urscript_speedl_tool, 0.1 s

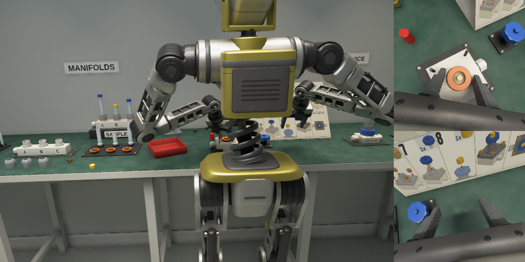R 424 346 1146, 1 85 52, 100 0 -1, 76. L 122 389 1131, 35 83 42, 77 0 -64, 54. Base. Camera 451, -1 30 95, 100 3 0

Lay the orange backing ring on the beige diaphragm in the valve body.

speedl(in_tool([0.000, 0.000, 0.000, 0.00, 0.00, 0.00]), a=5) # right
rq_move(78) # right
speedl(in_tool([0.049, -0.001, -0.075, 0.00, 0.00, 0.00]), a=5) # left
rq_move(131) # left
set_base([0.000, 0.000, 0.00])
